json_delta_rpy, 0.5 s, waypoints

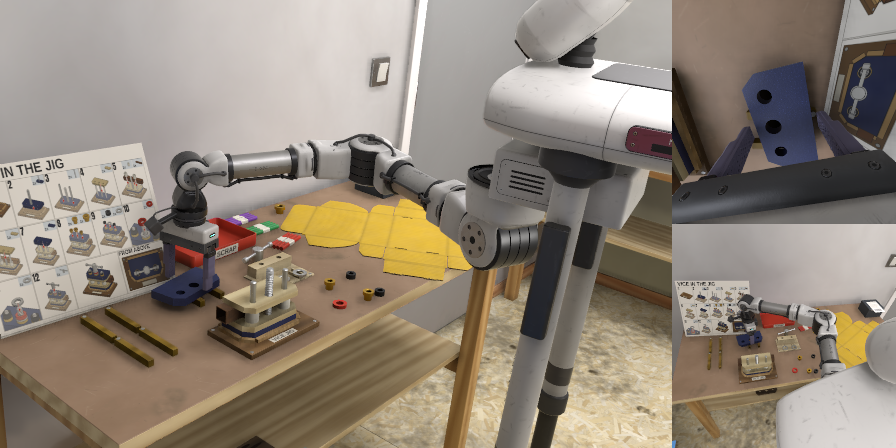R 814 113 864, 0 0 -100, 100 3 0, 84. Base. Camera -76 1175 1547, 44 -82 -37, -86 -50 9

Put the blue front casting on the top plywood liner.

{"arm": {"position": {"x": -0.1, "y": 0.0, "z": -16.6}}}
